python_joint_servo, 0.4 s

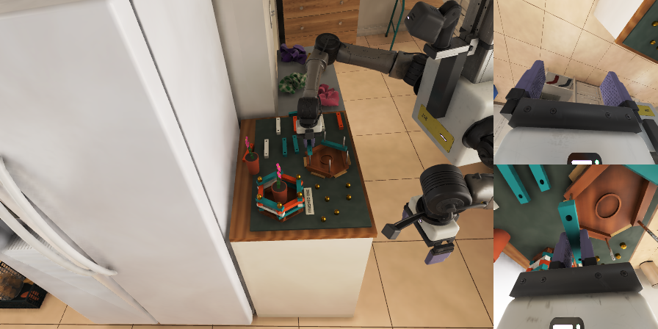R joints 105 33 -108 102 -79 78 -12, 518 -132 130, 0 0 -100, -98 20 0, 17. L joints -12 121 23 97 122 -94 18, 429 475 347, 0 0 -100, 0 -100 0, 94. Torso joints 528. Base. Camera 778 807 1036, 1 -70 -71, -98 15 -15
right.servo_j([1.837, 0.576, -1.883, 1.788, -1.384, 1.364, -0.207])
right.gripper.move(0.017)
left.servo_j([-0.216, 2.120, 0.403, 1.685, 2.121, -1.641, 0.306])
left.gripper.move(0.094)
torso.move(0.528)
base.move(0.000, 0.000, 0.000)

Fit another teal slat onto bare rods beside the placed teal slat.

right.servo_j([1.767, 0.570, -1.912, 1.786, -1.455, 1.306, -0.191])
right.gripper.move(0.011)
